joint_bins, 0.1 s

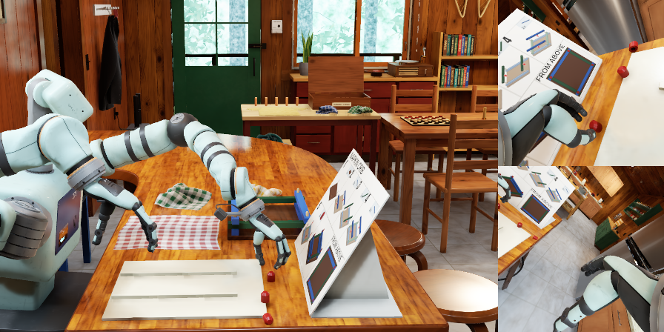R joints 76 136 -44 119 138 -83 49, 360 -441 1242, 0 0 -100, 98 -17 0, 81, tips 13 -10 103, 18 89 104, 3 90 105. L joints 118 30 -104 78 101 -52 71, 608 -58 1045, 0 0 -100, -91 40 0, 25, tips 13 -21 104, 18 -58 105, 3 -59 105. Torso joints 259. Base. Camera 595 -1439 1626, -3 97 -24, 100 3 0

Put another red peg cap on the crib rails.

128 128 128 128 128 128 128 255 128 128 128 128 128 128 128 128 128 124 130 133 127 130 130 113 82 128 128 128 128 128 128 128 128 128 128 128 128 128
